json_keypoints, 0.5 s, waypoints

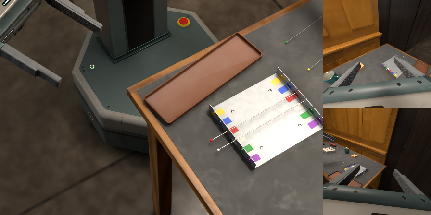R 446 -397 292, 84 48 -26, 50 -86 2, 128. L 570 196 273, 73 -50 -46, -54 -84 6, 128. Camera 1046 -565 1095, -44 26 -86, 52 85 -1
{"right": {"points": [346.1, -454.8, 323.9, 409.0, -333.1, 290.8, 483.7, -460.8, 294.0]}, "left": {"points": [482.1, 256.4, 328.8, 530.0, 133.8, 278.2, 609.6, 258.1, 268.7]}}

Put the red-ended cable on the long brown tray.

{"right": {"points": [365.9, -431.5, 317.7, 419.8, -310.6, 269.2, 502.7, -432.4, 283.6]}}
